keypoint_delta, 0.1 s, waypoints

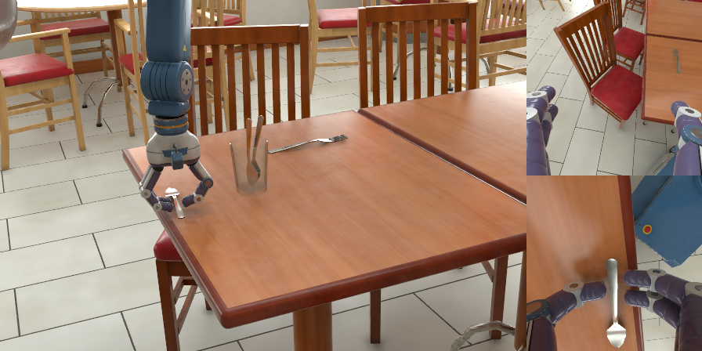R -182 530 1155, -2 100 -1, -96 -2 -27, 17, tips 0 -17 128, 12 17 130, -12 17 129. L -486 176 1590, 66 65 37, 48 1 -88, 126, tips 0 75 145, 12 -74 147, -12 -74 147. Camera 1289, -2 38 92, 100 5 0

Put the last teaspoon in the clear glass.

R500510500505500502496500500t500501500i500498500m500498500 L501501499499500503498499502
